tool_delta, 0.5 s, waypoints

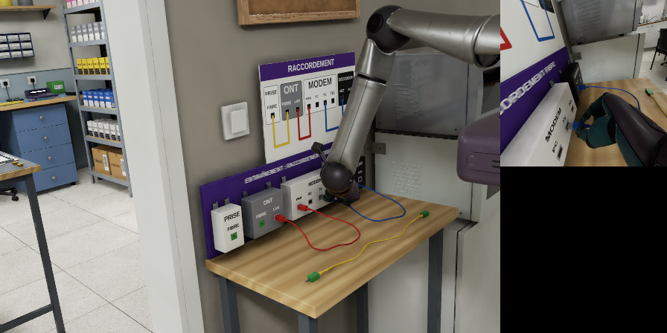R 190 459 1286, -38 67 64, 84 -4 54, 0, tips 15 39 124, 15 62 125, 6 45 63, -10 43 55, -22 42 50. Base. Camera 522, -2 26 96, 100 8 0

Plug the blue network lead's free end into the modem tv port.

R506499505502500500499t501516494i503482493m500499501r500499500l500500500 B500500500
